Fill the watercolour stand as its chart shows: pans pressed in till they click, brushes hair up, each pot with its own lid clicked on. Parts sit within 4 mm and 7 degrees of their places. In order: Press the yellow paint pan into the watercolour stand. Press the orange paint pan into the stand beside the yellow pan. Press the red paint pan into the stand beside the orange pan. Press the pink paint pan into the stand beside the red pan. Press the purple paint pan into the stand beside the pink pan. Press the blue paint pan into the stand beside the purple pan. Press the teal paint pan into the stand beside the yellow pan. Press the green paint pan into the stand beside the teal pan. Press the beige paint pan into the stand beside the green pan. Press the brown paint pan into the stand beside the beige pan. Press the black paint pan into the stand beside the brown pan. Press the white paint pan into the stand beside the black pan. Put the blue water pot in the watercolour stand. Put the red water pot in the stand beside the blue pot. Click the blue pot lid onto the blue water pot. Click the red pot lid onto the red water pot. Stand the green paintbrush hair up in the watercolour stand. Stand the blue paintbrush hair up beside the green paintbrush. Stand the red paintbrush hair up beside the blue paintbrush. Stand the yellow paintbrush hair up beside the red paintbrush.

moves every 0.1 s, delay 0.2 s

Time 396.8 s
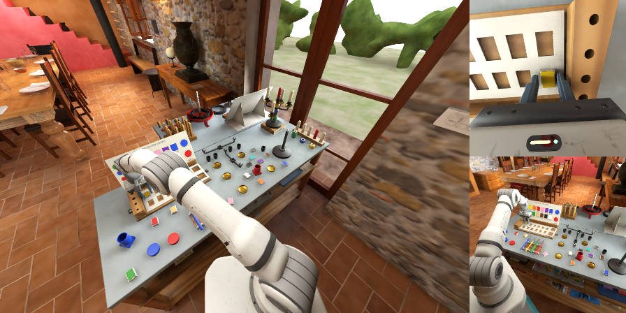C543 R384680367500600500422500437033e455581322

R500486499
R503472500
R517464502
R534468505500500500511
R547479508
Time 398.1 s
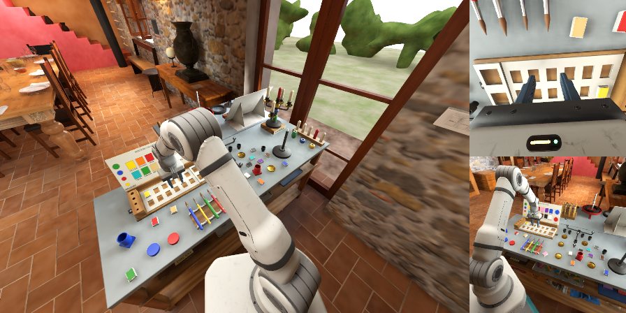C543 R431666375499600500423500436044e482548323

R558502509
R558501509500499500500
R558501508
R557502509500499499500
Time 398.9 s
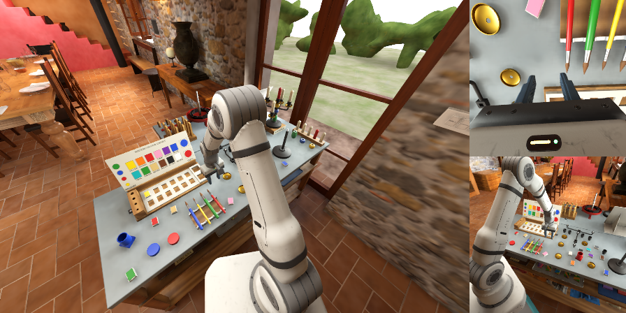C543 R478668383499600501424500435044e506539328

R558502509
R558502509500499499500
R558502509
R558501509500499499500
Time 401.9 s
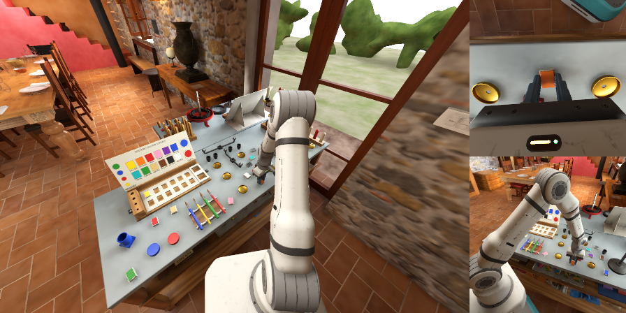C543 R538684394500600500426500433025e536547343

hold
R500486499
R498472499
R489461498500501500500
R477460497
R462468496
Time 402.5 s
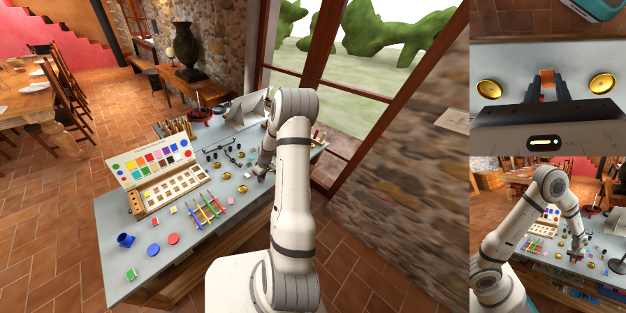C543 R537676393500600500425500433025e535541337

R452480494
R446492494
R444497494500501500500
R444500493
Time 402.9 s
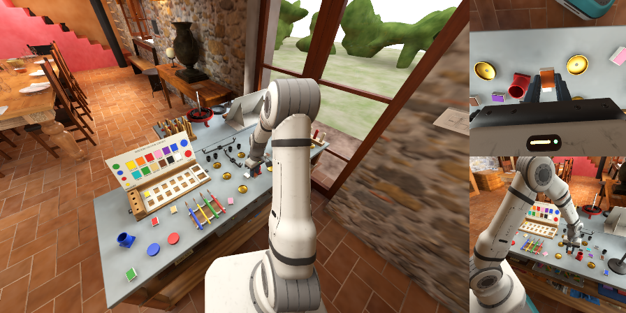C543 R521665391500600500425500434025e526536330

R444502493
R445503494
R445502494500501501500
R445502493
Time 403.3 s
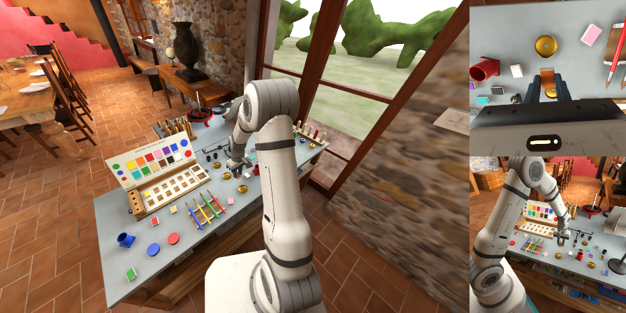C543 R498665388501600500424501435025e514537329

R444502493
R444502494
R444502494
R445502493500501501500
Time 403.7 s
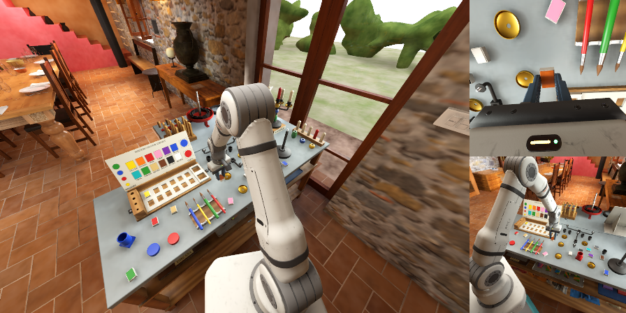C543 R475666385500600500424500435025e503540328

R445502494
R445502494
R444502494
R445502493
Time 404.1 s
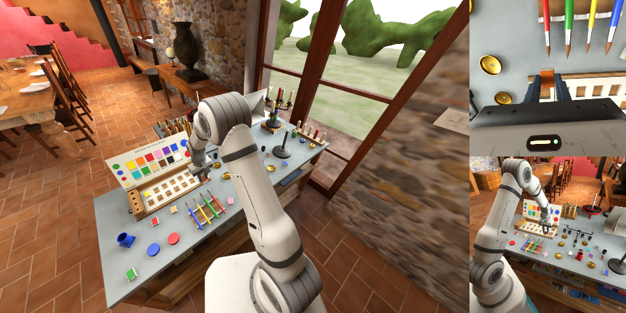C543 R452667382500600500423500436025e491545327

R445502493500501501500
R445502494
R444502494
R444502493501501500500
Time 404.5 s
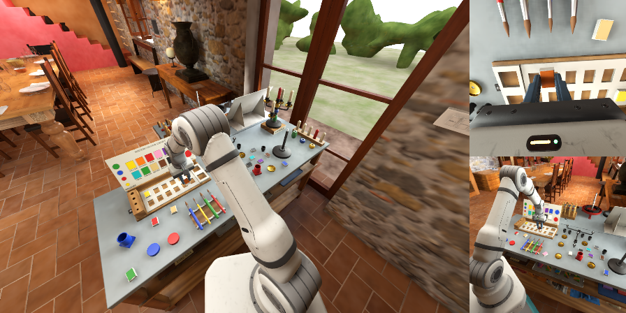C543 R429668379500600500423500437025e479553326

R445503493
R445504494
R448506495
R461509495
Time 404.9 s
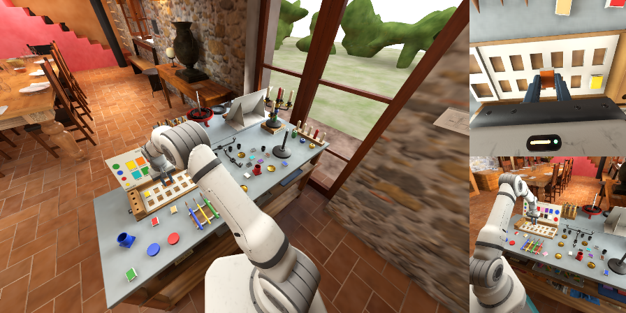C543 R409669376500600501422501437025e470561325

R477511497
R491507499500501501500
hold
hold
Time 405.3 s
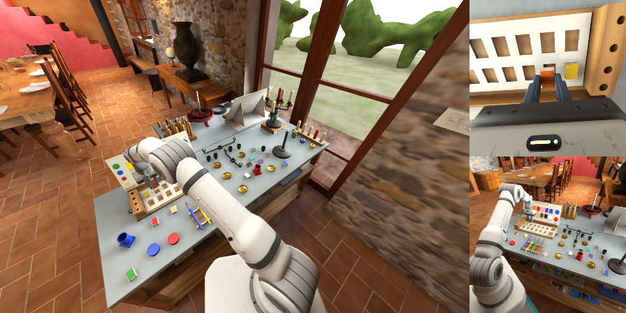C543 R393673374500600501422500437025e460574325

hold
R500505500
R500510500
R500513500
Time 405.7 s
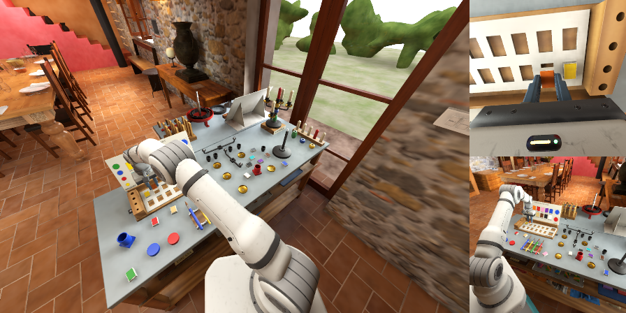C543 R392673374500600500422500438025e460574325

R500512500500499500500
R501512500
R500512500
R500513500
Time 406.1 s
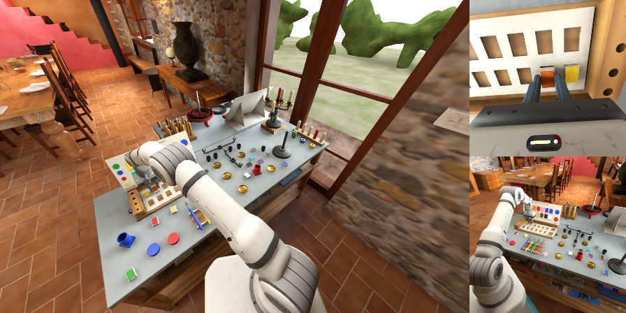C543 R392678374500600500422500437025e459577326

R500513500
R501514500
R501513500
R501508500
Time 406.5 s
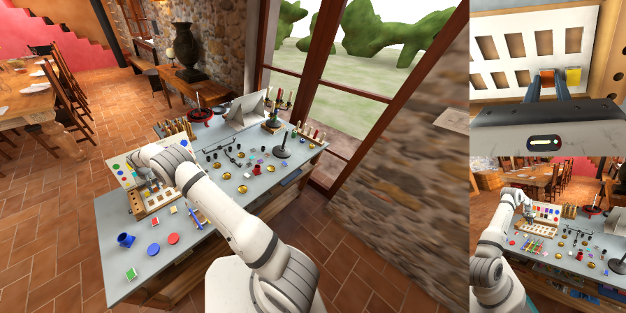C543 R392680375499600501422500437025e458578327

R501503500
R501499500
R501497500
hold
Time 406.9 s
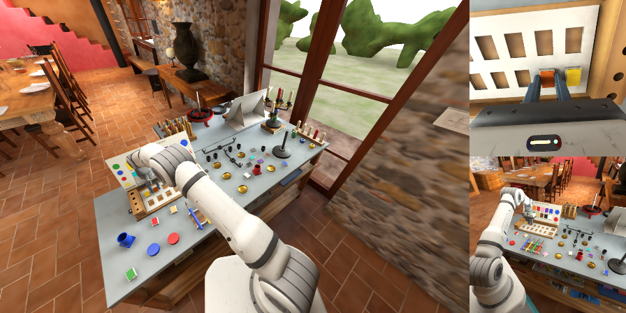C543 R392680374499600501422500437025e459577326

hold
R501496500500500500510
R501496500500500500508
hold
R500499500
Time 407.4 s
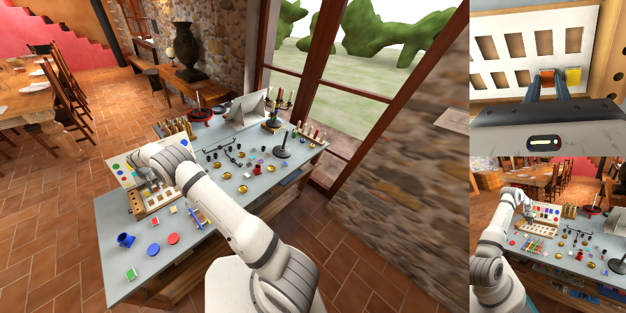C543 R392680374499600501422500437028e460577325

hold
hold
hold
R501488497500501500500
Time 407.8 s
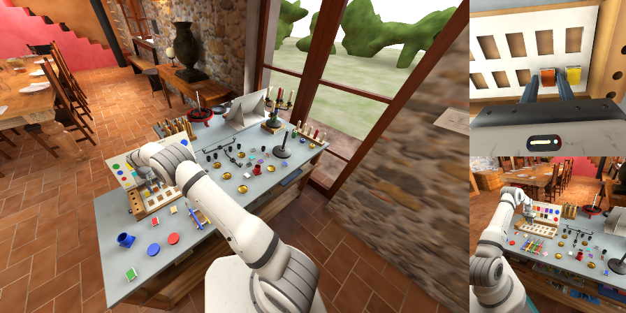C543 R392679374499600501422500437033e460577326

R502476492500502500500
R506470479500503500500
R511475466500503500511
R513485457500503500500
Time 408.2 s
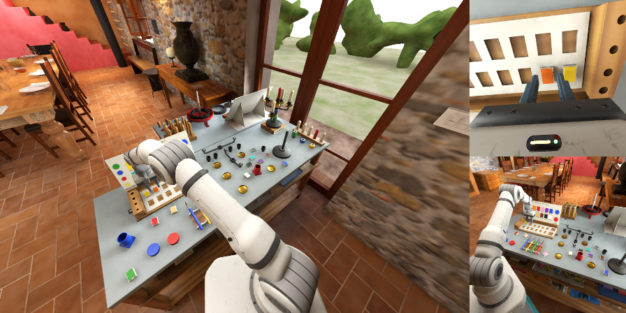C543 R393672371499600501421500439033e461570323

R515494453500504500500
R515501451499504499500
R515503451499503499500
R515506451499503500500
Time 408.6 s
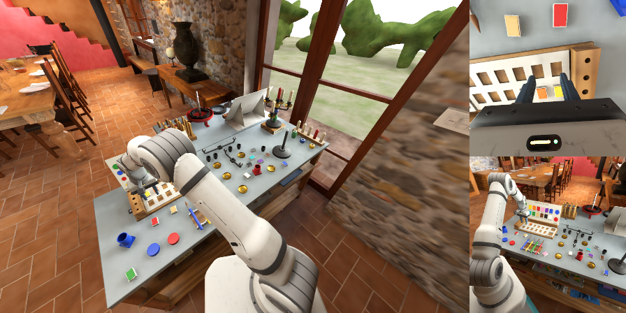C543 R400668352499600501418500443044e465556312

R514508454500503500500
R510510466500503500500
R506511480
R503508492499501500500
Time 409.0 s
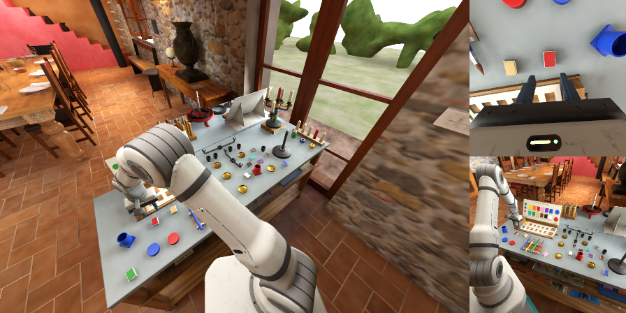C543 R405671335499600501415500447044e467549304

R501503498
hold
hold
R500506500
R500513500
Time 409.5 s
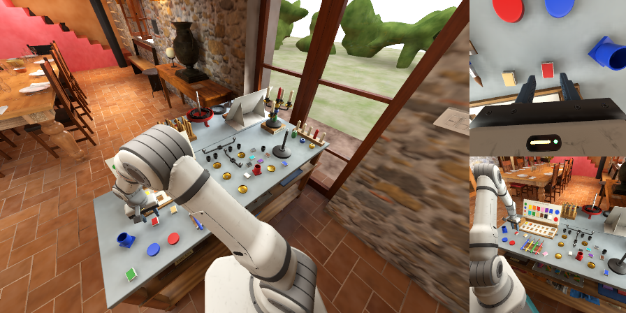C543 R406673332499600500415500448044e467549303

R500520500
R500522500
R501519500
R500512500
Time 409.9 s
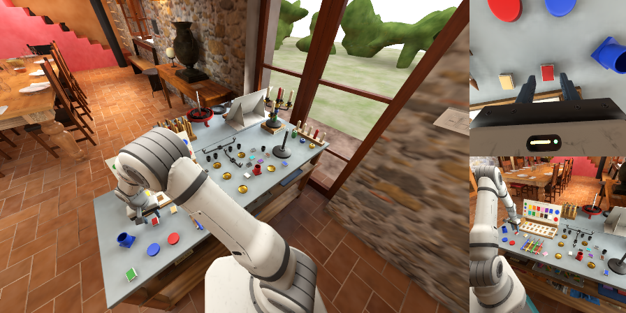C543 R406679332500600500415500448044e464553305

R500506500
hold
hold
R500499500500500500460
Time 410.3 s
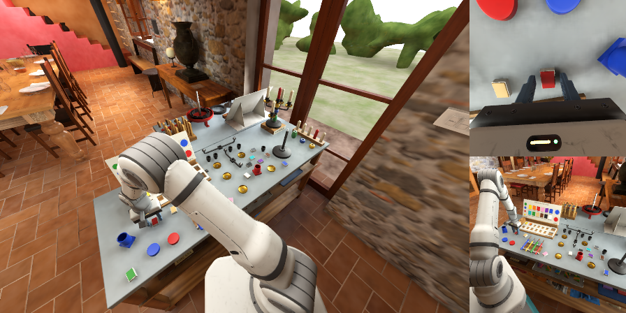C543 R406684332500600500415500448044e462555306

R500499500500500499460
R500499500500500500460
hold
R500500500500500500466
hold
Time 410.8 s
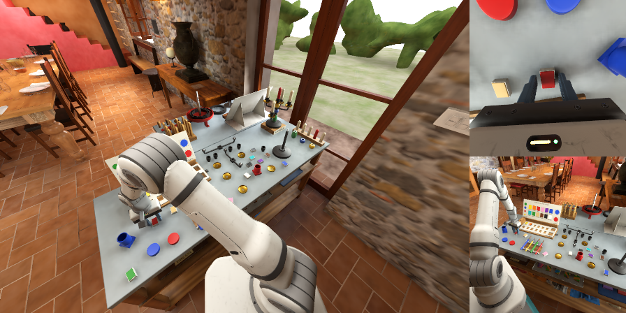C543 R406684332500600500415500448029e462555306

hold
hold
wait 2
R500487500
R500473501
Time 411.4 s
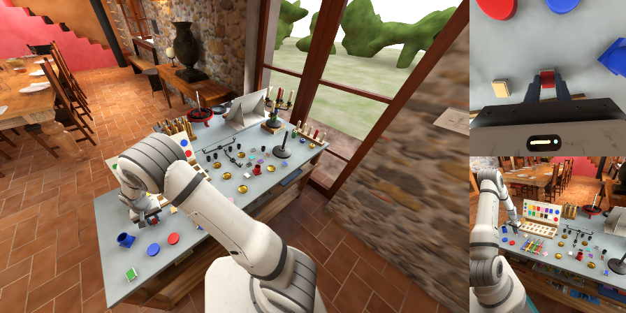C543 R406684332500600500415500448025e462555306

R500460508500499500500
R500457517500498500500
R498464531500497500500
R497476542500497500500
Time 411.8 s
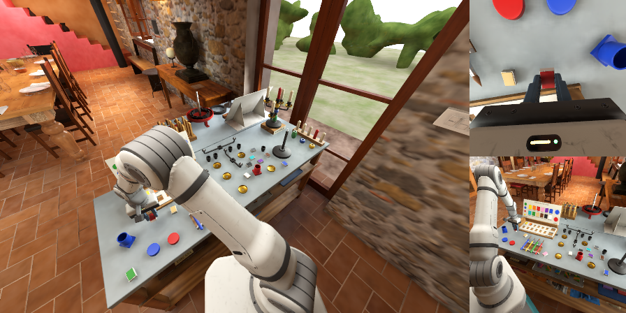C543 R406670336500600500415500447025e468549305

R496492551500497500500
R496503553500496500500
R496509553501496500500
R495510553501497500500
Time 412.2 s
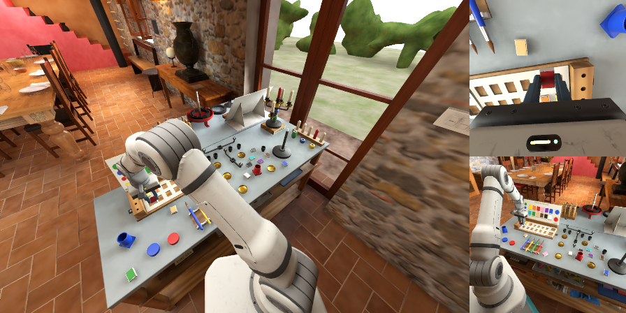C543 R404665355500600500418500442025e469553313

R496511552501497500500
R496513549501497500500
R497515536
R498514521500499500500
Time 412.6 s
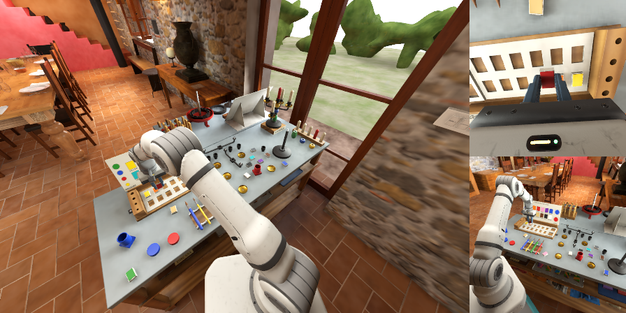C543 R402669376500600500421500439025e466566325

R499508508
hold
R500499500501500501500
hold
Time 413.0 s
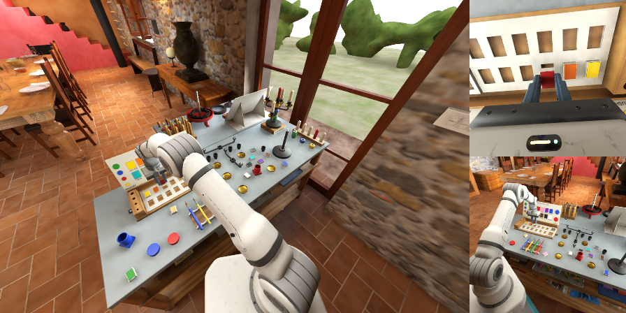C543 R401673381500600500422500438025e465571328

hold
R500506500
R500511499
R500514499
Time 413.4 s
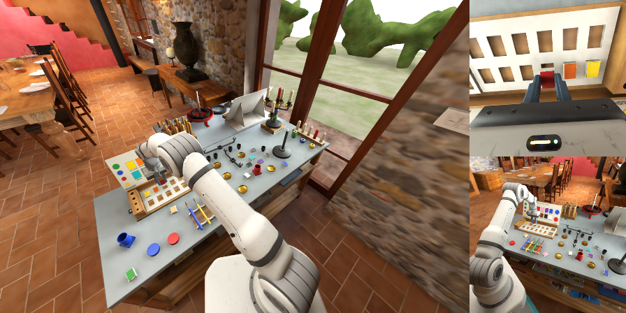C543 R401674381499600501422500438025e465571329

R500512500
R500512500
R500512500
R500512500
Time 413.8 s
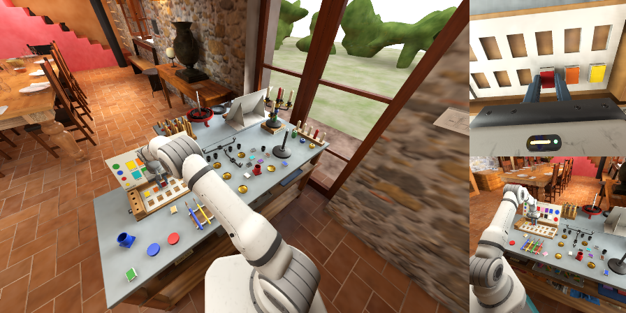C543 R401679381499600501422500438025e464574329

R500514500
R500515500
R501514500
R501508500
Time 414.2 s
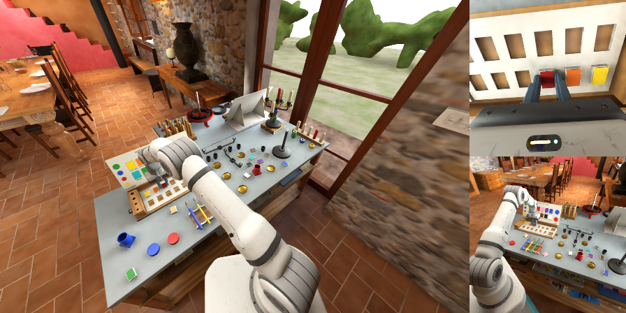C543 R401680382499600501422500438025e463575330

R501503500
R501500500
R501497500
hold
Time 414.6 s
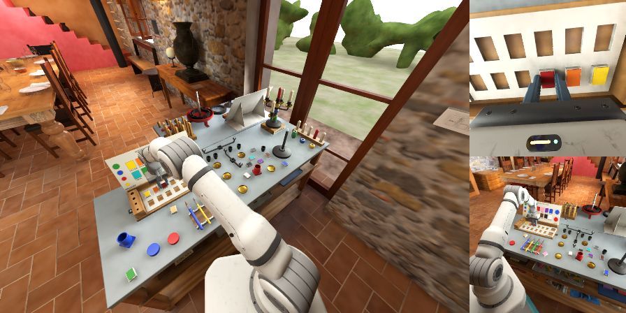C543 R401680381499600501422500438025e464574330

hold
R501497500500499500510
R501497500500499500508
hold
hold
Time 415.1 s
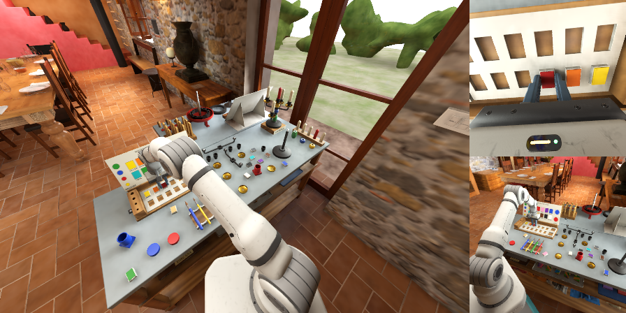C543 R402680381499600501422500438027e464574329

hold
hold
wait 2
R502487499500501500500
R506474498500502500500
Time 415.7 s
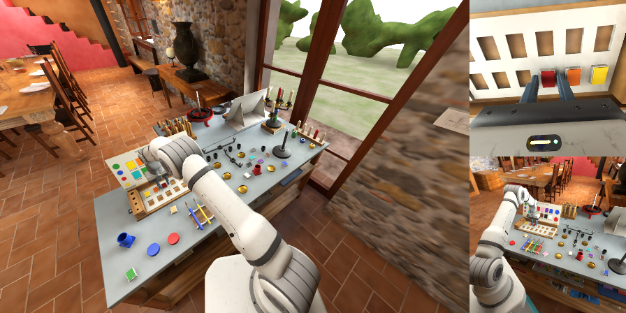C543 R402680381499600501422500437033e464574329

R523470495500505500500
R540478491500507499511
R551487488500509499500
R554494486499509500500
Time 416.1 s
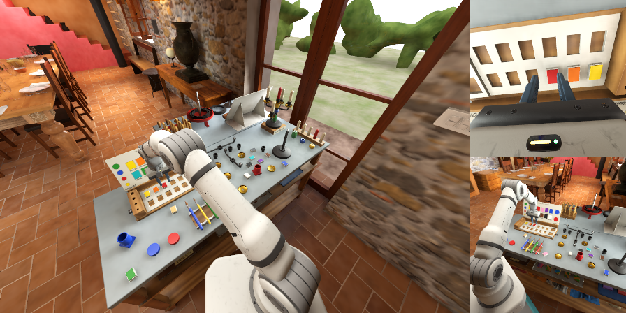C543 R410670380499600501418500442033e471562327

R555499486499509500500
R555501487499508500500
R555501487500508499500
R555501487500508499500
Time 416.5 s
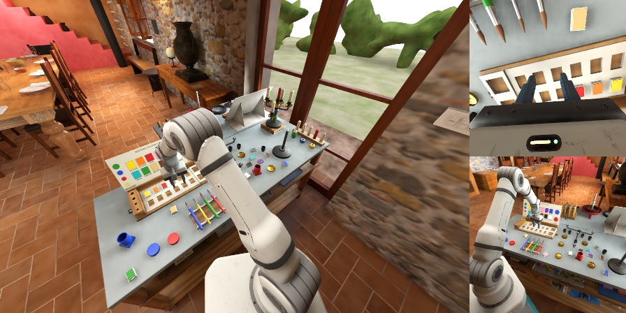C543 R432669374499600501412499453044e482549324

R555500487500509499500
R555500487499509500500
R555501487499509500500
R555501487500508500500
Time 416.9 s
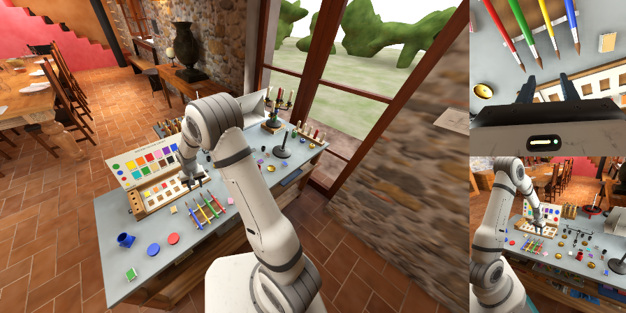C543 R455669370499600501407500464044e494540321

R555501487500508499500
R555501487500508499500
R555502487499509499500
R552504487499509499500
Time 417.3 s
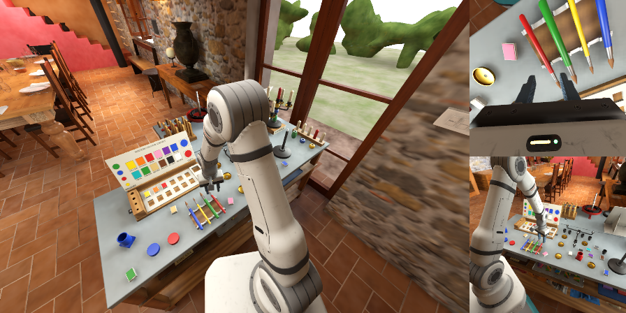C543 R478669365500600501403500475044e505533319

R538508490500507500500
R522510495500504500500
R509508498
hold
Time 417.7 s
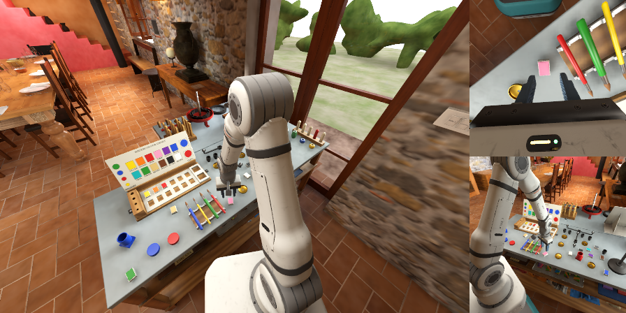C543 R494672361499600500401499485044e513532320

R500500500
hold
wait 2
R500506500
R500513500
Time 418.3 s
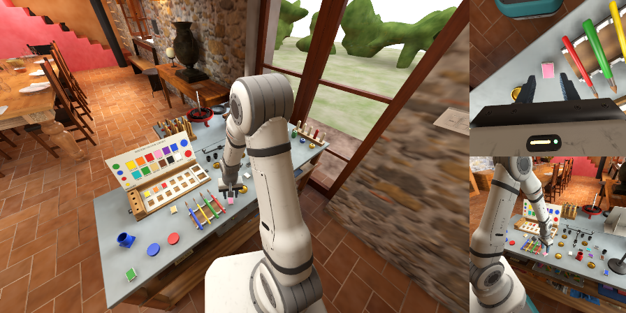C543 R495673361500600500401500485044e513532321

R500520500
R500522500
R500519500
R499512500
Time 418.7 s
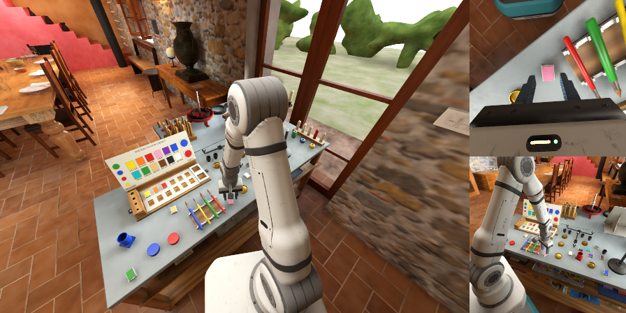C543 R495679361500600500401500485044e510536326

R500505500
R500502500
hold
R500500500500501500460
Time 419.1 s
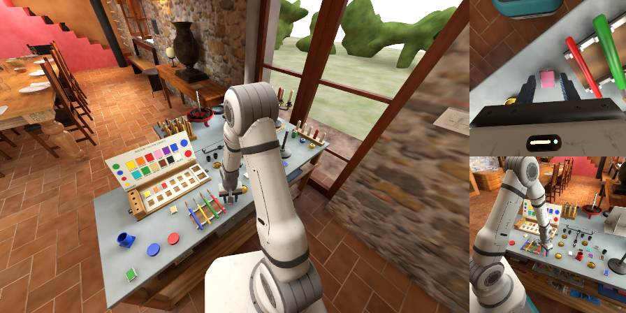C543 R495683361500600500401500485044e509538329

R500499499500501500460
R500499499500500500460
hold
R500500500
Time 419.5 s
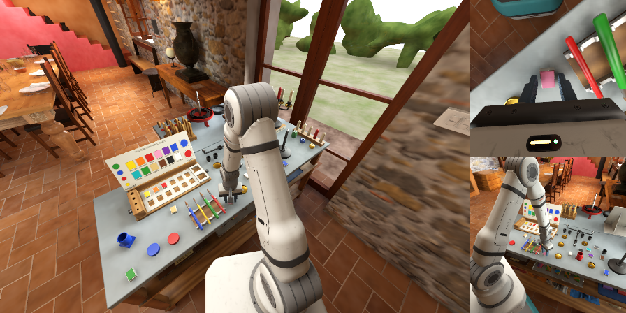C543 R495683361500600500401500486028e509538329

hold
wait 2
R500487500
R498473501
R489461504501497500500
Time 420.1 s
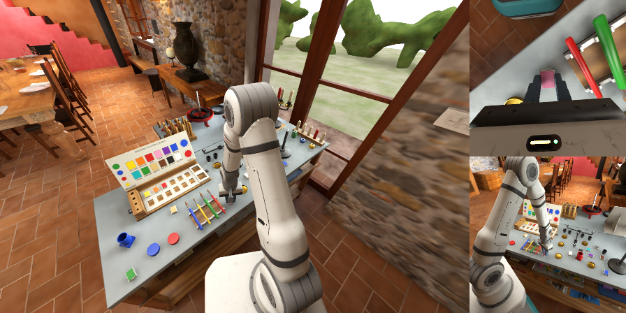C543 R495683361500600500401500486025e510537327

R478460508500494500500
R464469512500492499500
R454482516500491500500
R448493518500491500500
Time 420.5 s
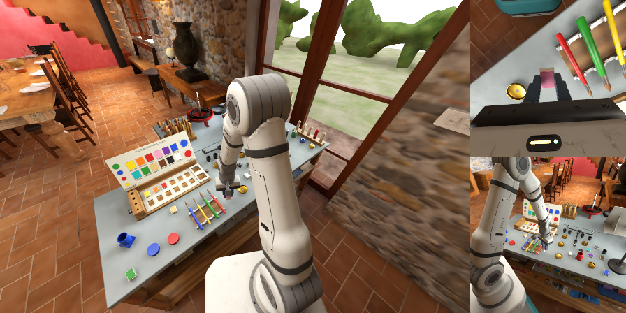C543 R490670362500600500402500482025e511531319

R447499519500491500500
R447502518500491500500
R447503518500491501500
R447504518500491501500
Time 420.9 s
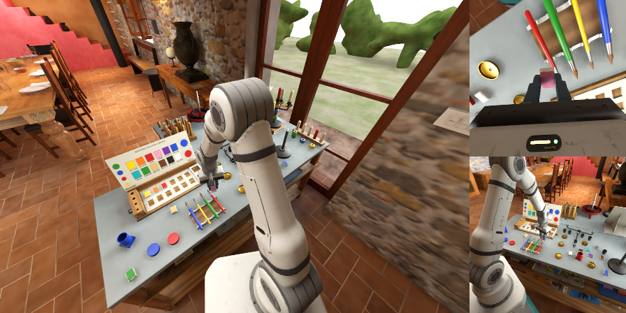C543 R467665370501600500405501468025e499536321

R448504518500491501500
R448504518500491500500
R448503519501491501500
R447503519501491501500
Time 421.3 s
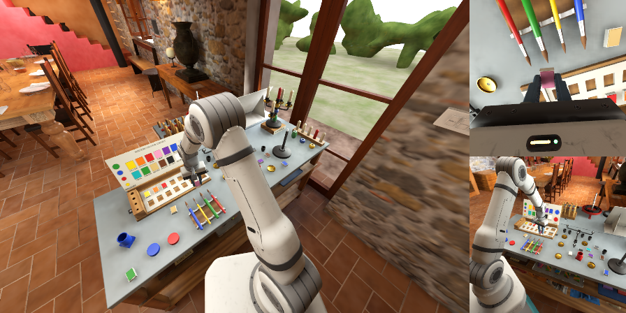C543 R446667377500600500410500456025e488546325

R447504518500491501500
R447506518500491500500
R450508517500491500500
R464510513501494500500
